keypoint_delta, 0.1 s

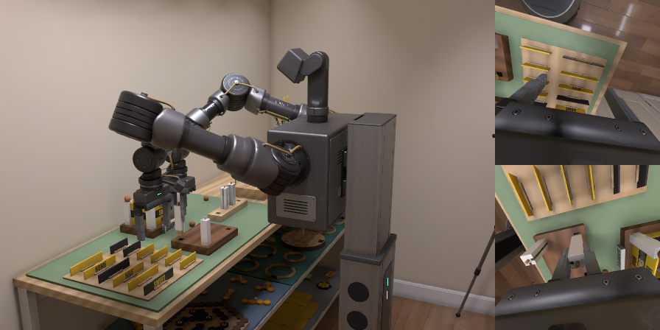R -239 590 1663, 0 100 0, -89 0 46, 24. L -273 546 1397, 0 100 0, -45 0 -89, 110. Base. Camera 727, 0 25 97, 100 2 0

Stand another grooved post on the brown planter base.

R500505501480500510522500489 L500500500 B500500500
